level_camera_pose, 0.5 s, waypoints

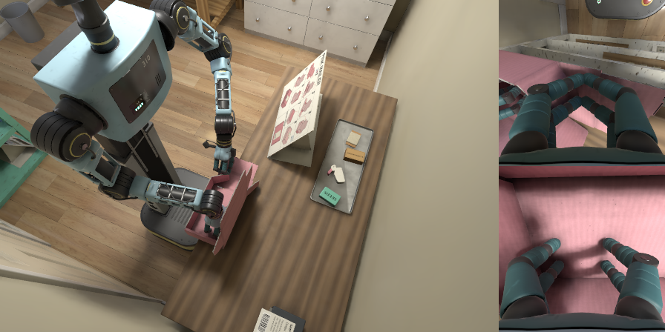R -115 1095 325, 0 100 0, 38 0 92, 55, tips 19 -36 131, 19 36 131, -19 36 131, -19 -36 131. L -101 1086 541, -5 89 -45, 35 44 83, 0, tips 19 8 128, 19 -4 126, -19 -6 126, -19 5 126. Base. Camera 1113, 0 89 46, 100 0 0
R471774331500600500538500592055t500500500i500500500m500500500r500500500 L475772385495589455535544583000t500500500i500500500m500500500r500500500 B500500500

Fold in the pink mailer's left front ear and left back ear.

R471777331500600499538500593060t499500500i500505501m500504501r500499500 L476771364494595468537532587000t500486492i500520486m500521486r500479485
